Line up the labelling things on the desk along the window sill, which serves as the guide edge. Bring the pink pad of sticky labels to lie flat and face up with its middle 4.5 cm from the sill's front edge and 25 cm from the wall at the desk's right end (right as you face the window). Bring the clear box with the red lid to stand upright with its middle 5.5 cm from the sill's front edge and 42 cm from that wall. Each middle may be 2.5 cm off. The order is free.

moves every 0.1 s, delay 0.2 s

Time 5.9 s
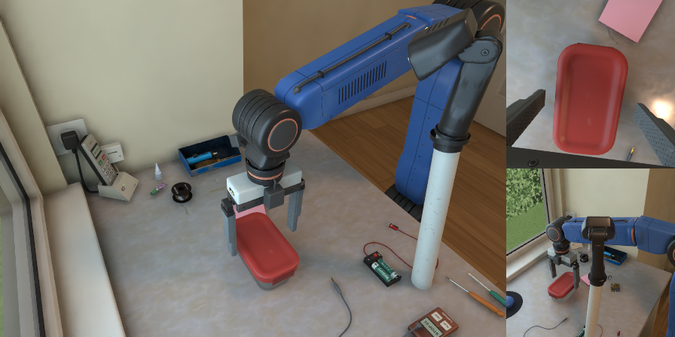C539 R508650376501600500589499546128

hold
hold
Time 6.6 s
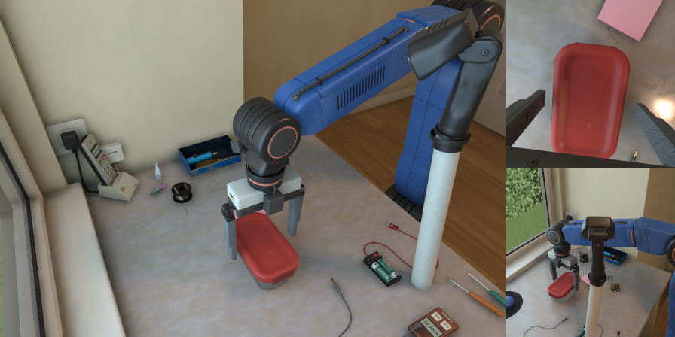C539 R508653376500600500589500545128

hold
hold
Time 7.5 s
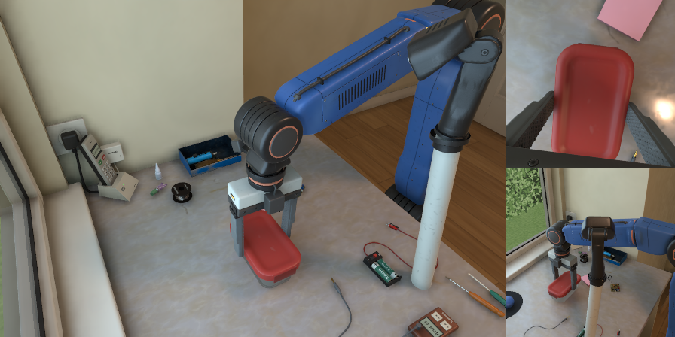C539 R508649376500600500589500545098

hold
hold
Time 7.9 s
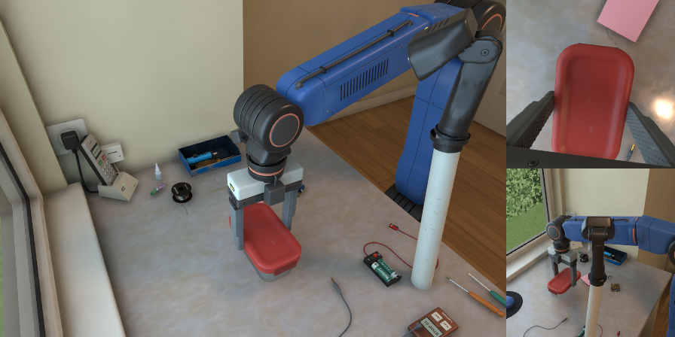C539 R508646376500600500589500545098

R493498495
R482498490
R469499484
R461499480
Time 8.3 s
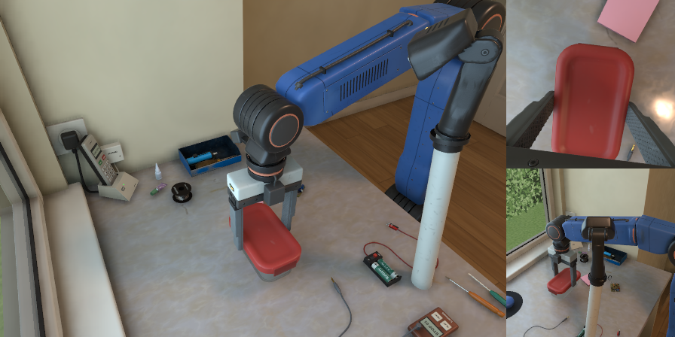C539 R506646375500600500589500545098

R455499478500500500500
R453498477
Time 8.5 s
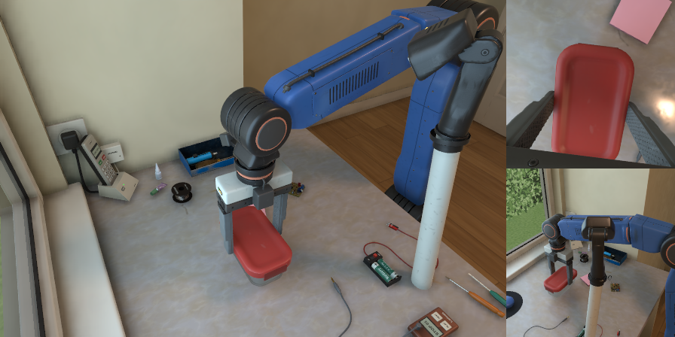C539 R499646372500600500589500545098

R453498477
R454498477500499501500
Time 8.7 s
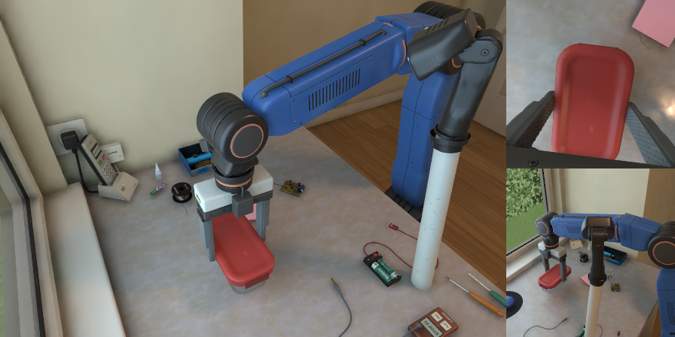C539 R489646367501600500589499545098

R453498477
R453499477
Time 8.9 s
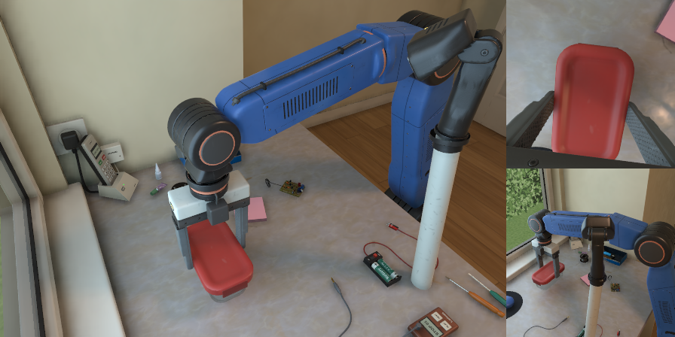C539 R477646361501600500589499545098

R454501477
R458505478
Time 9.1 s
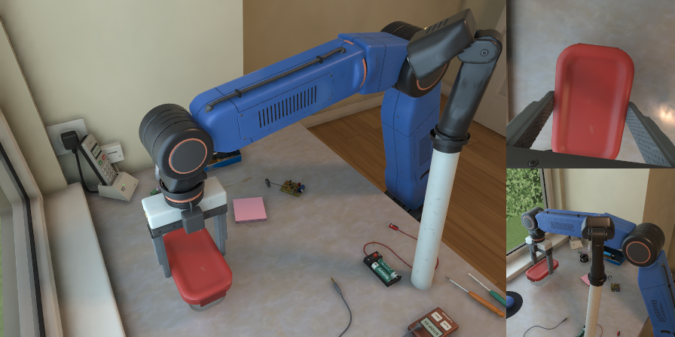C539 R467646357500600500589499546098

R468509484
R480513490
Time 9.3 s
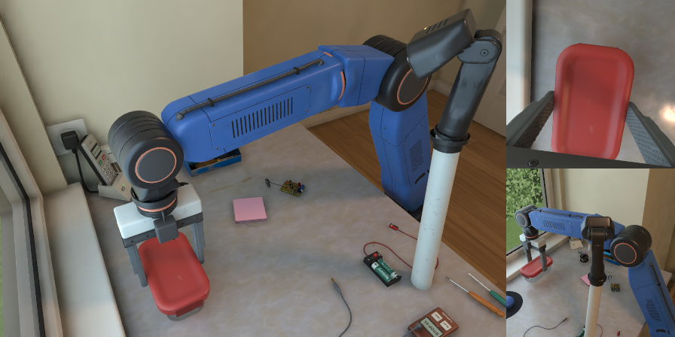C539 R460647353500600500589500546098

R491512495
R498510498
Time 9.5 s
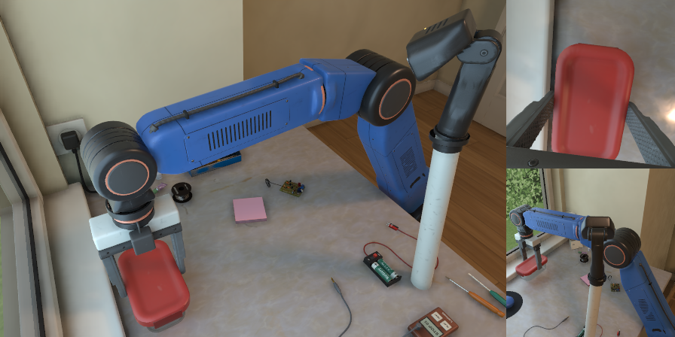C539 R453651350500600500589500546098

R501504500
R501500500500500500507
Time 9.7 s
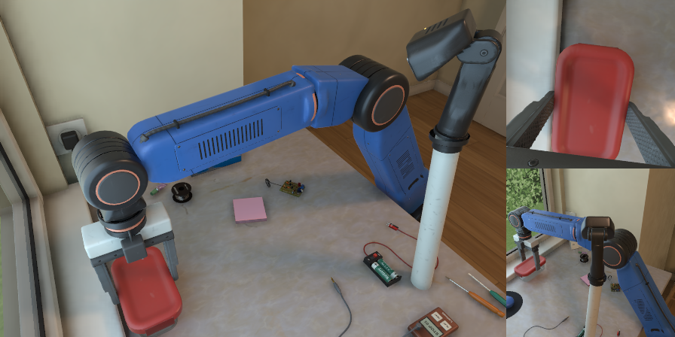C539 R452654349500600500589500546098

hold
hold
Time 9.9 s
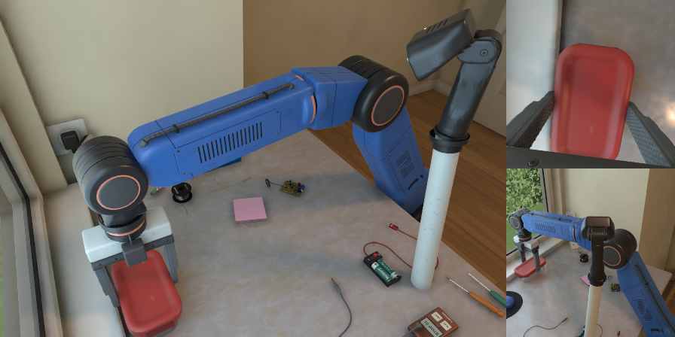C539 R452654349500600500589500546098

hold
hold
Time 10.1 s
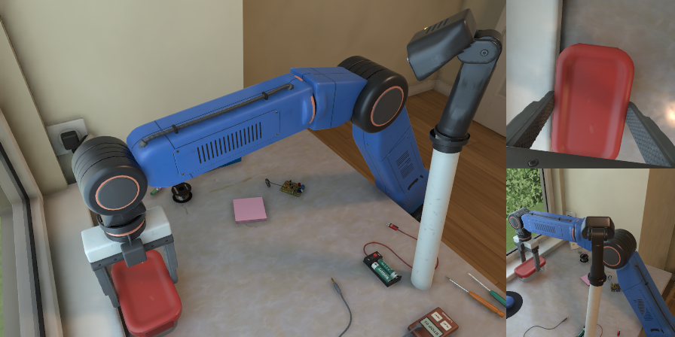C539 R452654349500600500589500546098

hold
R501500500500500500518
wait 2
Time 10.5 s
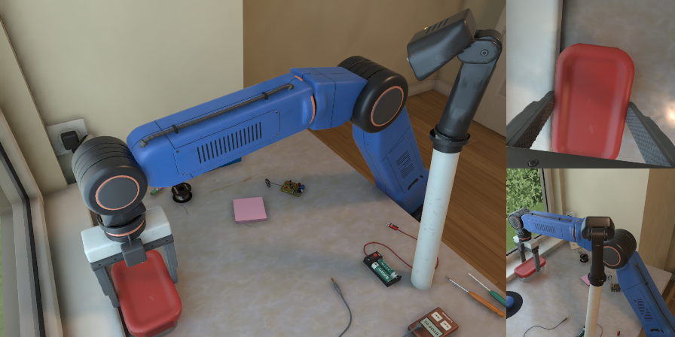C539 R452654349500600500589500546112

hold
R502492499
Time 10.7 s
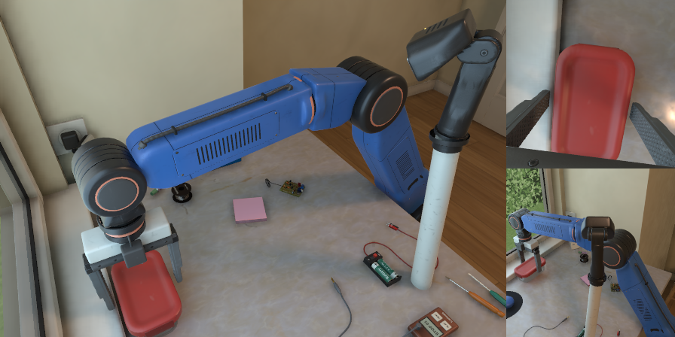C539 R452654350500600500589499546116

R501481499
R503468502500499500500
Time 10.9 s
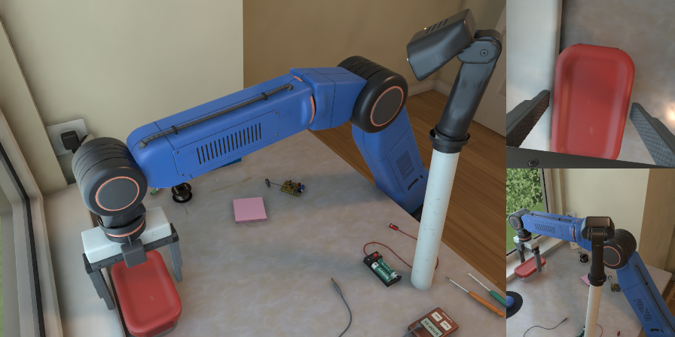C539 R452653349500600500589500546116

R505459506500498500500
R512460513500494501497
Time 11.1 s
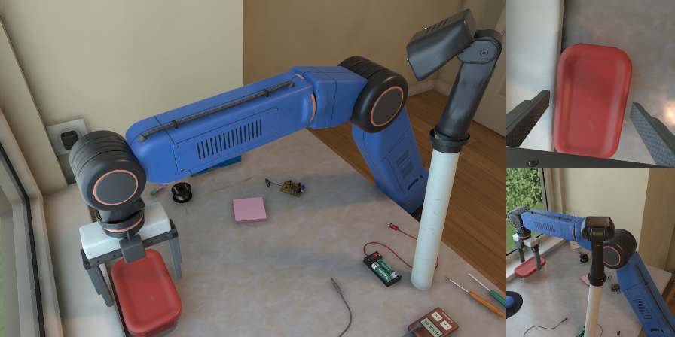C539 R453646350501600500588499547116

R520472522501487501500
R526486530501482501500
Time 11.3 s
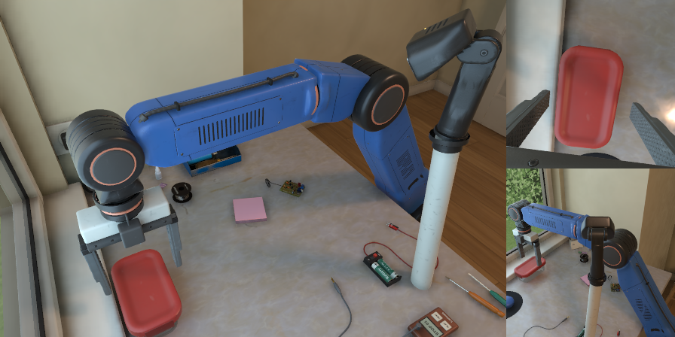C539 R455638353500600500586500551116

R528495534501480502500
R528500534501480502497
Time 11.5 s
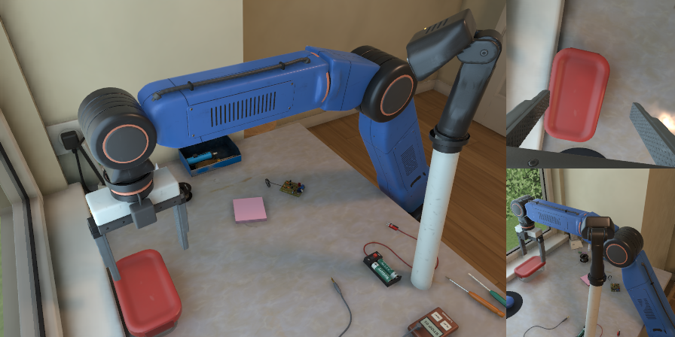C539 R459637358499600501580500560113

R528501534501480501500
R528502534501481501497
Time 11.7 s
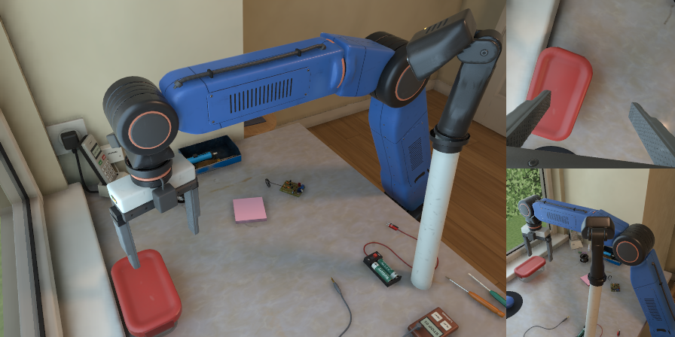C539 R466637367497600501568502573110

R529501534501481501500
R529500533501480502497
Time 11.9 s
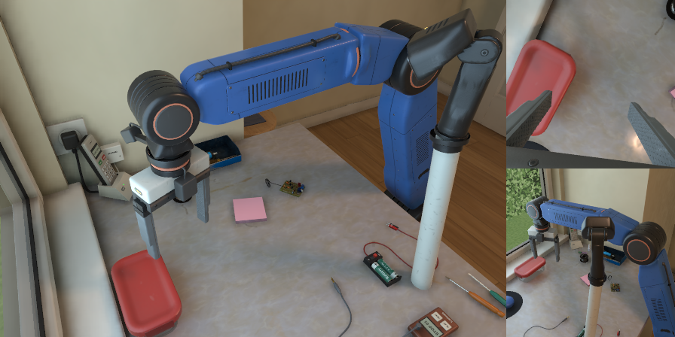C539 R471638374496600501557502582107

R528501534502480502500
R528501534502481501500
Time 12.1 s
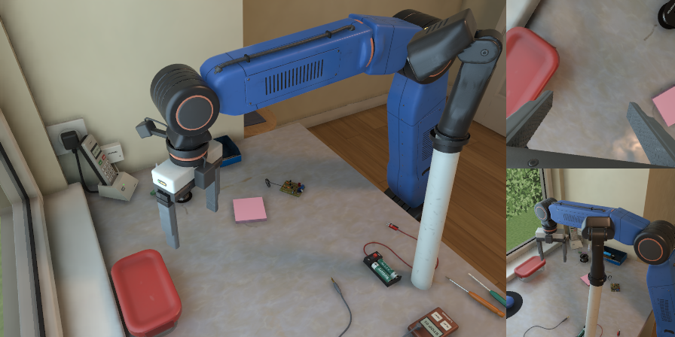C539 R476638379495600500548502588104

R528501534501481501500
R528501534501480501500
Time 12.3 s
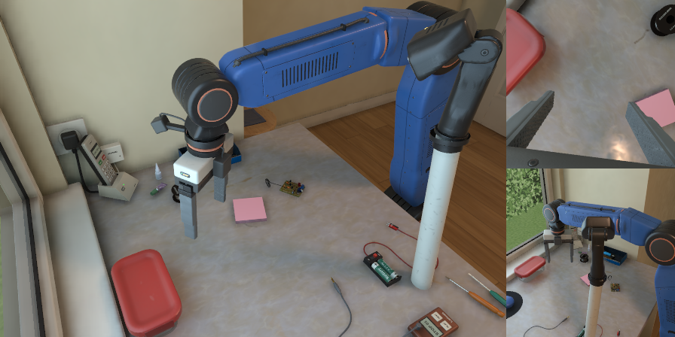C539 R482639388494600501532502595104

R529500534501480502500
R528502533502481502500
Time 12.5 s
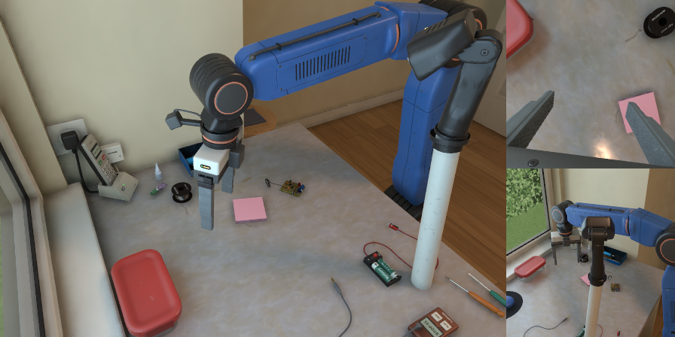C539 R488640395492600500518502598104

R528504533502481501500
R525512529501482501500
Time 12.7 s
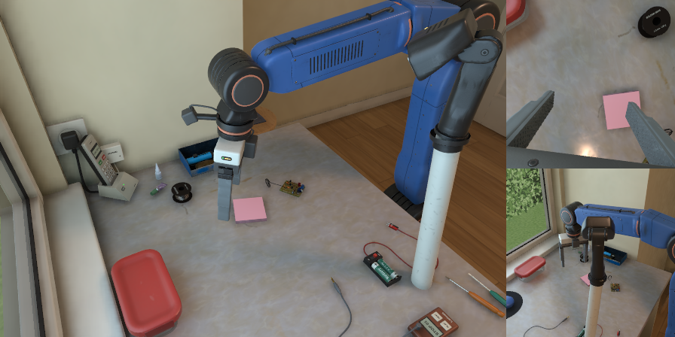C539 R492640400491600499508501600104

R520523523501485501500
R513529515501490501500
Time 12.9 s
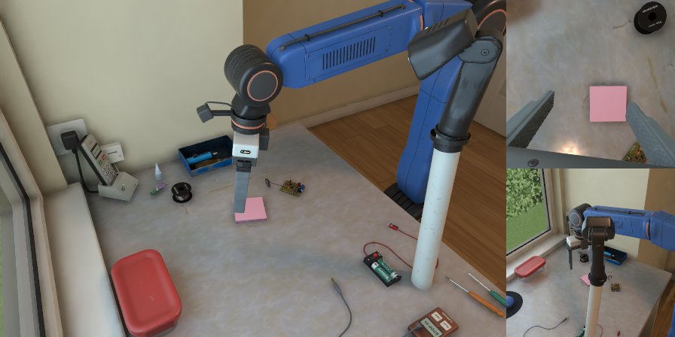C539 R497642407490600499495501600104

R506528506
R502519501
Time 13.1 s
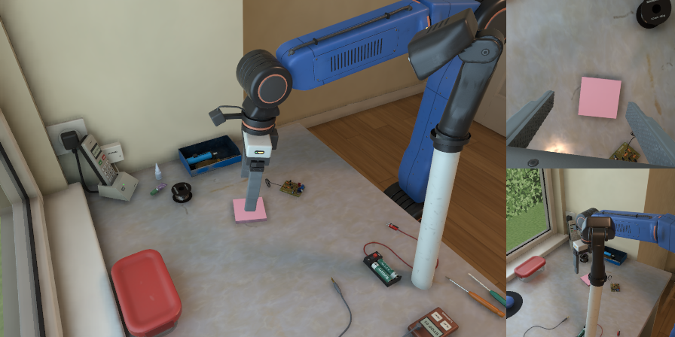C539 R500649410489599498487500599104

hold
hold
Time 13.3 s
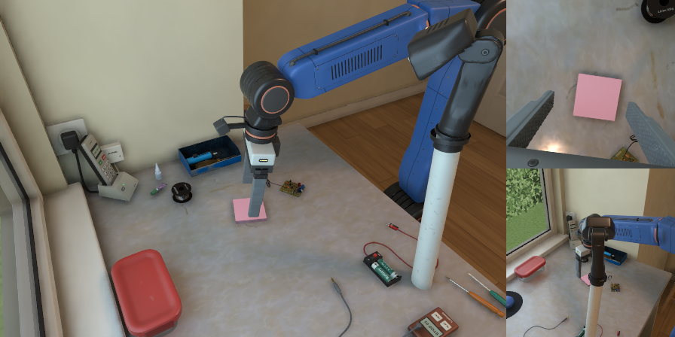C539 R501654411489599498486500599104

hold
hold
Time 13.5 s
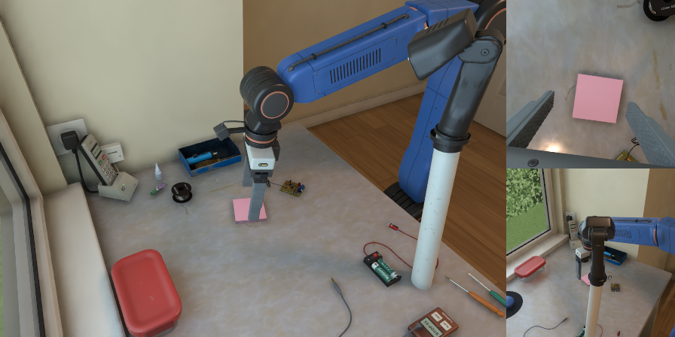C539 R501654411489599499486500599104

hold
R500499499
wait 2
